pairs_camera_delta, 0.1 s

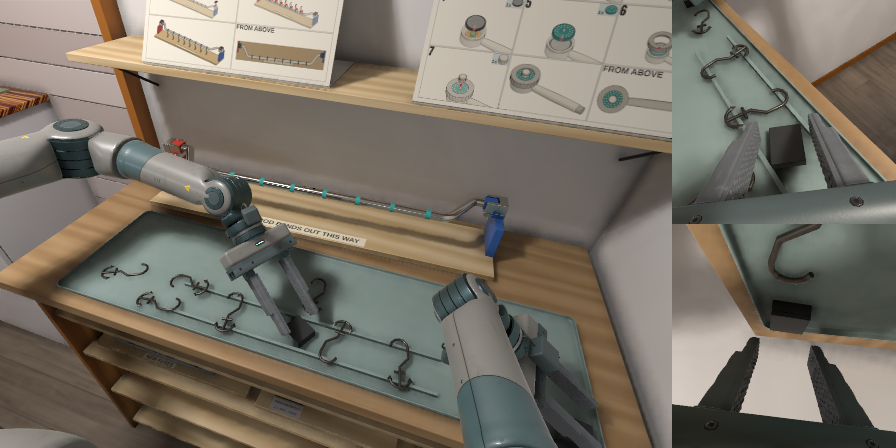R 369 291 528, 72 68 9, 44 -55 71, 54. L -70 172 655, 50 86 -2, -72 41 -55, 54. Base. Camera 599, 3 -78 -63

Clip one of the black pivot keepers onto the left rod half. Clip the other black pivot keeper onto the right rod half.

R: position x=-1 y=+0 z=+1 rotation rx=+0.1 ry=+0.0 rz=-0.1 | L: position x=+0 y=+0 z=+0 rotation rx=+0.0 ry=+0.1 rz=+0.1 | base forward=+0 left=+0 turn_left=+0.0
